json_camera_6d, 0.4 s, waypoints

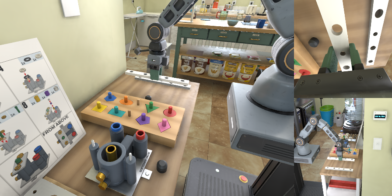R 41 -103 713, -2 84 55, 36 -50 78, 30. Base. Camera 380, 2 -84 -54
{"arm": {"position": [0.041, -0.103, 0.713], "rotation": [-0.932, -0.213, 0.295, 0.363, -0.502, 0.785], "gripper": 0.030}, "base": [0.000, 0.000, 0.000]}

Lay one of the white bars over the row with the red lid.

{"arm": {"position": [-0.023, -0.041, 0.575], "rotation": [-0.932, -0.212, 0.295, 0.362, -0.498, 0.788], "gripper": 0.000}, "base": [0.000, 0.000, -0.001]}
